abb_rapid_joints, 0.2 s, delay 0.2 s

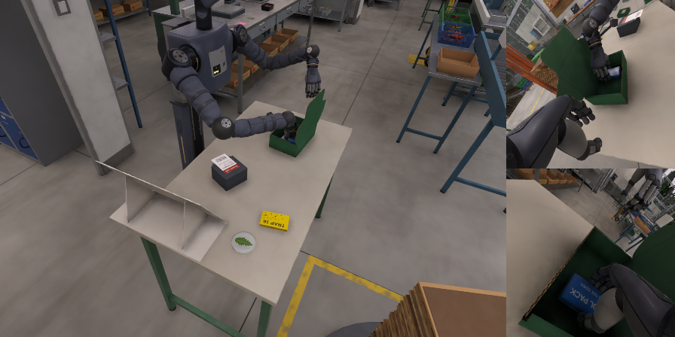R joints 58 15 -77 77 80 -54 -36, 507 69 826, 0 0 -100, 3 100 0, 53, tips 15 12 124, 21 80 125, 4 80 125, -12 80 122, -27 77 109. L joints 16 48 6 105 78 -93 -41, 469 351 963, 0 0 -100, -55 84 0, 34, tips 15 -22 124, 21 -71 125, 4 -71 125, -13 -72 122, -28 -74 109. Torso joints 721. Base. Camera 912 -1082 1721, -35 65 -68, 86 50 4
T_ROB_R: MoveAbsJ [57.8,15.4,-77.5,77.0,80.3,-54.2,-36.3], vmax, fine, tool0;
T_ROB_R: g_MoveTo 53.3;
T_ROB_R: Set_thumb [14.7,12.1,124.3];
T_ROB_R: Set_index [21.3,80.3,125.4];
T_ROB_R: Set_middle [4.0,80.4,125.3];
T_ROB_R: Set_ring [-12.2,80.5,121.8];
T_ROB_R: Set_little [-27.4,77.0,109.3];
T_ROB_L: MoveAbsJ [15.9,47.7,5.7,104.8,78.5,-93.1,-40.7], vmax, fine, tool0;
T_ROB_L: g_MoveTo 34.0;
T_ROB_L: Set_thumb [15.0,-22.2,124.3];
T_ROB_L: Set_index [21.0,-71.3,125.4];
T_ROB_L: Set_middle [4.2,-71.1,125.0];
T_ROB_L: Set_ring [-12.8,-71.6,121.6];
T_ROB_L: Set_little [-27.8,-74.0,109.2];
Set_torso [721.5];
Set_base [0.0,0.0,0.0];

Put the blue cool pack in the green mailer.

T_ROB_R: MoveAbsJ [57.4,15.2,-77.6,76.6,80.0,-53.8,-36.7], vmax, fine, tool0;
T_ROB_R: g_MoveTo 38.7;
T_ROB_R: Set_thumb [15.7,24.0,123.3];
T_ROB_R: Set_index [20.3,74.3,124.4];
T_ROB_R: Set_middle [4.0,77.4,124.3];
T_ROB_R: Set_ring [-12.7,78.1,121.5];
T_ROB_R: Set_little [-27.5,76.9,109.3];
T_ROB_L: Set_thumb [15.1,-22.2,124.3];
T_ROB_L: Set_index [21.1,-72.1,125.6];
T_ROB_L: Set_middle [4.2,-71.0,124.9];
T_ROB_L: Set_ring [-12.8,-71.2,121.2];
T_ROB_L: Set_little [-27.8,-73.9,109.2];
